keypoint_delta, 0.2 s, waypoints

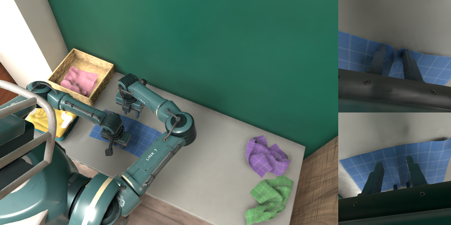R -112 1053 572, -1 100 -5, 93 -1 -37, 43. L -164 1117 454, 1 100 2, -92 0 38, 31. Base. Camera 1911, 4 88 48, 100 -5 0

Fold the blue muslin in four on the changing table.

R500500500 L500504501506500496494500500 B500500500
